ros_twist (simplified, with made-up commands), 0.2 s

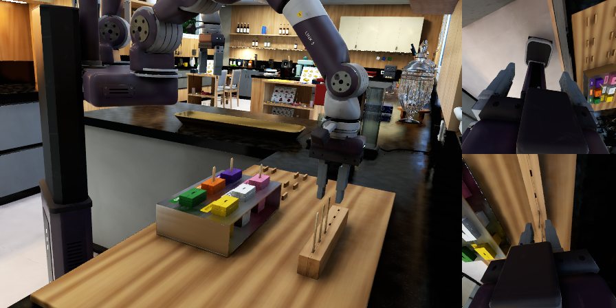R 253 -641 141, 0 1 -100, 50 -87 -1, 26. L 348 39 337, 0 0 -100, 0 -100 0, 94. Base. Camera -300 -1109 404, 53 80 -27, 84 -54 6

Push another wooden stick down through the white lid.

right_twist: {linear: {x: -0.002, y: 0.002, z: -0.062}, angular: {x: 0.00, y: 0.00, z: 0.00}}
right_gripper: {position: 0.026}
left_twist: {linear: {x: 0.000, y: 0.000, z: 0.000}, angular: {x: 0.00, y: 0.00, z: 0.00}}
left_gripper: {position: 0.094}
cmd_vel: {linear: {x: 0.000, y: 0.000}, angular: {z: 0.00}}
